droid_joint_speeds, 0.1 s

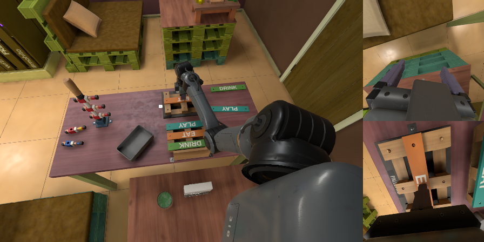R joints 13 13 49 83 -6 -101 -71, 366 -620 73, 0 0 -100, -44 90 0, 0. L joints 32 0 0 68 3 -100 -2, 609 251 111, 0 0 -100, 0 -100 0, 94. Torso joints 473. Base. Head -71 60. Camera 182 -62 829, 16 -47 -87, -94 -33 0

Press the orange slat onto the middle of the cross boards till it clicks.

[-0.01, 0.00, 0.00, 0.01, 0.00, 0.00, 0.00, 0.99, -0.01, 0.00, 0.00, 0.01, 0.00, 0.00, 0.00, 0.00, 0.000, 0.000, 0.000, 0.00, 0.00, 0.00]
